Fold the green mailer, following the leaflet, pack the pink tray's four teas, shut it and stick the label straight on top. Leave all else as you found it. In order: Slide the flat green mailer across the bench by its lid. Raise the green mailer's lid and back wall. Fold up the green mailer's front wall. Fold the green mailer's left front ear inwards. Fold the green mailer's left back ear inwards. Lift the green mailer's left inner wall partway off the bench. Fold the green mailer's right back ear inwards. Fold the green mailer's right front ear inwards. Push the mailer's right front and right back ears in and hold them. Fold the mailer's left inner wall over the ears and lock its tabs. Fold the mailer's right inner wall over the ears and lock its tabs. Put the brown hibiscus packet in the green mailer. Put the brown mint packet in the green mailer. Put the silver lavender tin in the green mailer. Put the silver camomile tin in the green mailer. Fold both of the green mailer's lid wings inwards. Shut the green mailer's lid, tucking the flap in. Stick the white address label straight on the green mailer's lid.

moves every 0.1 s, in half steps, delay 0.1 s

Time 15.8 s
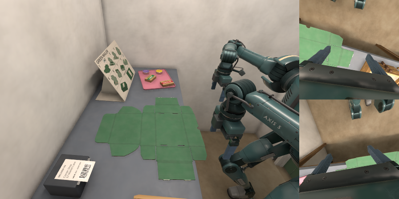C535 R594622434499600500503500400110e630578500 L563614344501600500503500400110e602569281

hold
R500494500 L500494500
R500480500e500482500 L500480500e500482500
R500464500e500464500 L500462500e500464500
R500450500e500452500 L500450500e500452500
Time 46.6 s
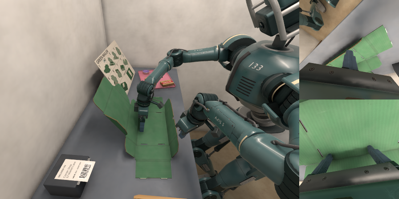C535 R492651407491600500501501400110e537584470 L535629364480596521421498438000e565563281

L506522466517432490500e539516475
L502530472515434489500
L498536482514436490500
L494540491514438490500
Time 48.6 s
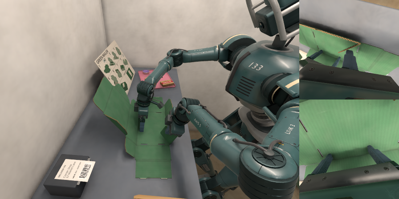C535 R492651407491600501501501400110e537584470 L523638380475592530493530405000e553571292

L511508512
L480482479
L451452452
L445428443
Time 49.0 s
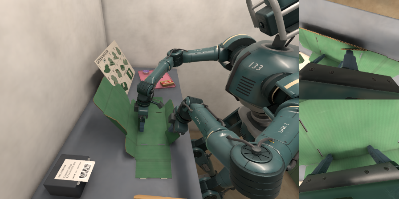C535 R492651407491600500501500400110e537584470 L524637380475592531493530405000e554570291

L453424448
L453454441503500499500
L443492427506502502500
L439514419508502503500e542512463
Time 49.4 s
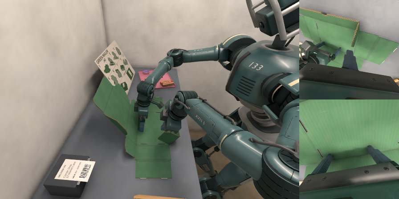C535 R492651407491600500501500400110e537584470 L514625368475591532492531405000e562566283

L436516423509502504500e537508470
L427518436509502504500
L416520450508504503500
L407520473508504503500
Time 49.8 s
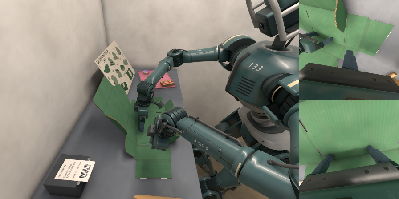C535 R492651407491600500501500400110e537584470 L500629353473588539490537408000e566569280

L403522490508502503500
L404528502508502503500
L409538508508502503500
L431558523e453534555
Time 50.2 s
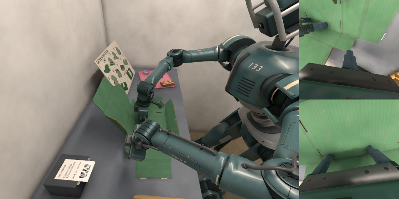C535 R492651407491600500501500400110e537584470 L483633351473586544488542410000e559573286

L459568535501500503500e463526547
L510536536499500504500e494506508
L551494528500500507500
L567482519502500508500
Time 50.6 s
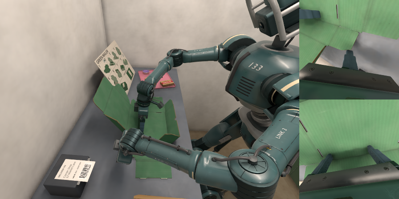C535 R492651407492600500502500400110e537584470 L476642356470584545486543411000e554577291

L564498524503502507500
L548496540501502506500
L534484560503502507500
L513480569503502507500
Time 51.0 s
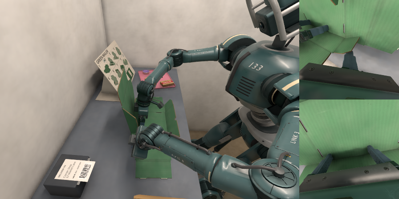C535 R492651407491600501501501400109e537584470 L487639363466582546483543411000e558575287

L497490565503502507500e474494528
L482498562503502507500e467498538
L474508560503500507500e466506542
L470516552e467512545
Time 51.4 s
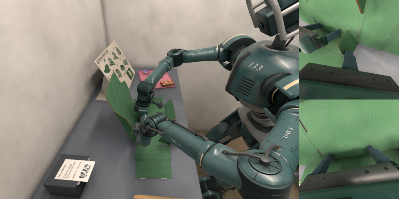C535 R492651407491600500501501400110e537584470 L486637376462579548480544412000e551575294

L470524540
L476522525
L489510509
L515476481
